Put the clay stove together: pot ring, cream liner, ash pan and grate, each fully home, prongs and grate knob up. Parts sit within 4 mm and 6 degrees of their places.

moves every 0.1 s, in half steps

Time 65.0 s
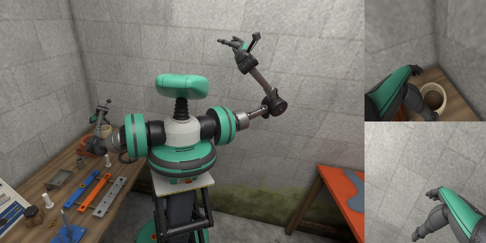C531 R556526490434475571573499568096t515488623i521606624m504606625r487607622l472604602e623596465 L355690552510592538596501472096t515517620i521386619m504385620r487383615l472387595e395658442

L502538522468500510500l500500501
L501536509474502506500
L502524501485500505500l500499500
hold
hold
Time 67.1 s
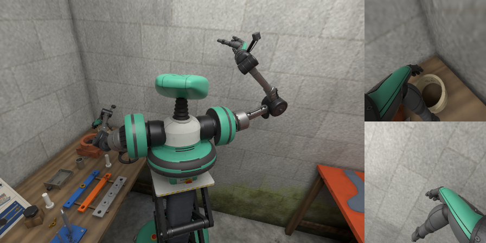C531 R556526490434475571573499568096t515488623i521606624m504606625r487607622l472604602e623597465 L356704553507597522596499471096t515522618i521384618m504384620r487383615l472388597e401657452

Lt500489506i500512506m500512505r500511506l500514508
L501502498t500490505i500512505m500513504r500511505l500504502
Lt500488502i500511502m500512501r500511502l500502501
Lt500499500i500497499m500506500
Lt500488504i500501501m500503500r500505500l499500500
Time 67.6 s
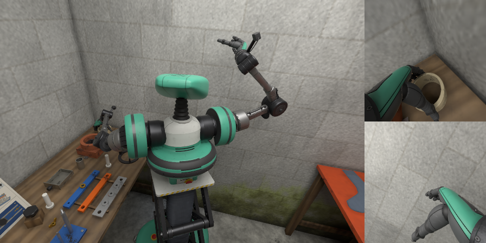C531 R556526490434475571573499568096t515488623i521606624m504606625r487607622l472604602e623597465 L356706553507597523596499471096t515515621i521397624m504398625r487399622l472402606e402658452

Lt500473507i500508503m500506501l500499500
Lt500461506i499518505m500510501
Lt500460504i499521505m501513501
Lm501514500r500501500
Li499522505
hold
L497500501
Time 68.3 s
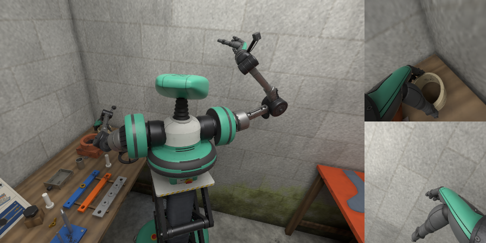C531 R557526490434475571573499568096t515488623i521606624m504606625r487607622l472604602e623597465 L356705553507597523596500471096t515509624i521394624m504397625r487402621l472403606e402658452

L498484499
L498464499
L501432498r500506501e482480492
L504406495500502500500
L509394484500504500500
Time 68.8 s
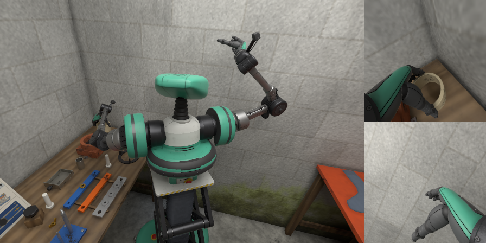C531 R556526490434475571573499568096t515488623i521606624m504606625r487607622l472604602e623596465 L356691552507597522595500470096t515509624i522394624m504397625r487403622l473403606e398655451

L512398475500504500500t501463503m501514501r501503500
L515404463500504500500
L517410453500504500500
L516418440500504500500
L516424429500504500500
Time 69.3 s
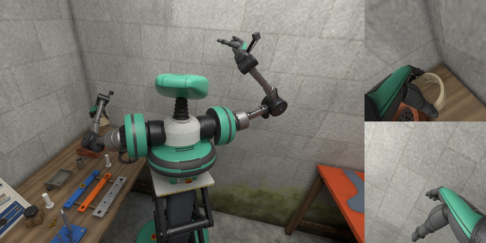C531 R556526490434475571573499568096t515488623i521606624m504606625r487607622l472604602e623597465 L360669541507597523595501467096t515509624i522394624m504397626r487403621l473403606e392652443

L515438417e465486432
L509452411498504499500
L498474404
L489492400499504497500
L481518404
